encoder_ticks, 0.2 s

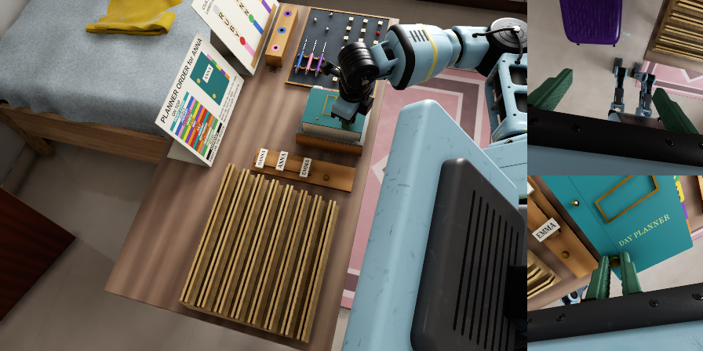R joints 73 86 -40 117 -91 94 48, 400 -454 115, 0 1 -100, -31 -95 -1, 15. L joints 8 136 58 112 139 -95 56, 370 225 389, 0 0 -100, 0 -100 0, 110. Torso joints 366. Base. Camera 356 151 1036, 20 -40 -89, -95 -29 -9
2881,3022,1595,3379,1014,3121,2595,15,2140,3594,2712,3317,3626,970,2684,110,366,0,0,2048

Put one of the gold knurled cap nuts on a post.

2873,3020,1602,3376,1015,3121,2895,0,2139,3595,2712,3317,3626,970,2684,110,366,0,0,2048
